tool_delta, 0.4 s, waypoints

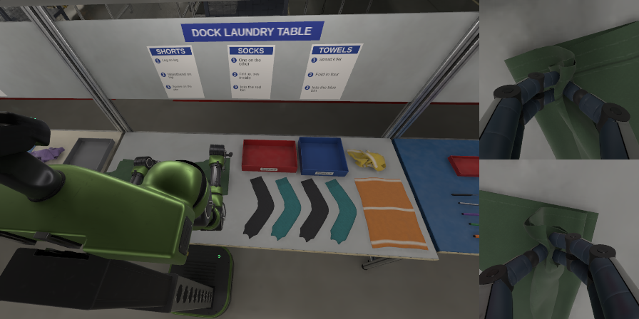R -168 1117 674, 5 99 -16, 26 -17 -95, 0, tips 0 -17 143, 12 -3 144, -12 -3 145. L -566 1191 646, -10 97 -21, 41 24 88, 1, tips 0 11 145, 12 -7 147, -12 -7 147. Base. Camera 1248, -4 83 55, 100 5 0

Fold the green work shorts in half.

R493523490499500500500t500519492i500487493m500485491 L500498500500500500499t500474485i500520490m500521489 B500500500
